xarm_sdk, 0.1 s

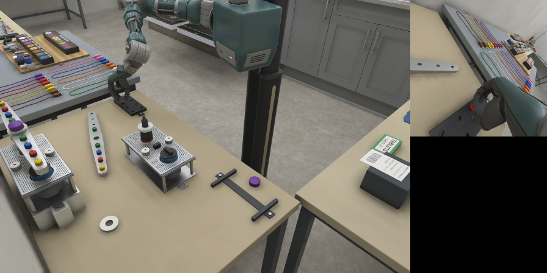R 475 -182 846, -2 0 -100, 68 -73 -1, 25, tips 15 27 124, 24 67 125, 6 67 125, -10 40 66, -22 39 60. Base. Camera 666 937 1458, -36 -71 -60, -89 46 -1
arm.set_servo_cartesian([475.5, -182.2, 846.0, -179.3, 0.7, 42.9])
arm.set_gripper_position(221)
arm.move_thumb(15.0, 26.8, 124.0)
arm.move_index(23.7, 66.7, 125.3)
arm.move_middle(6.4, 66.8, 124.9)
arm.move_ring(-9.9, 40.4, 66.2)
arm.move_little(-21.6, 39.1, 59.8)
base.move(0.0, 0.0, 0.0)

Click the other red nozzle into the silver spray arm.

arm.set_servo_cartesian([475.0, -182.6, 839.4, -179.2, 0.7, 42.9])
arm.set_gripper_position(218)
arm.move_thumb(15.3, 27.6, 124.0)
arm.move_index(23.7, 66.9, 125.4)
arm.move_middle(6.4, 66.5, 124.8)
arm.move_ring(-10.0, 39.8, 66.0)
arm.move_little(-20.8, 39.0, 59.2)
base.move(0.0, -0.1, 0.0)
